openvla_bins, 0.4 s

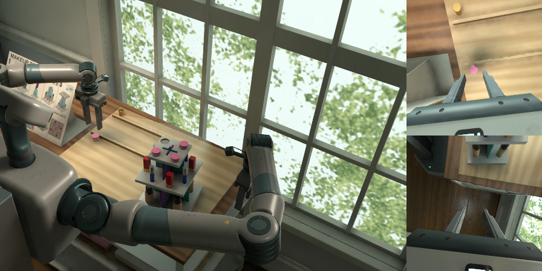R 132 219 1565, -13 73 67, 50 -54 68, 51. L -472 -50 2012, -5 77 64, 86 36 -37, 52. Base. Camera 1372, 5 -77 -64

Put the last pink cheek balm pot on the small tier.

128 128 128 128 128 128 102 127 141 139 128 127 128 103 128 128 128
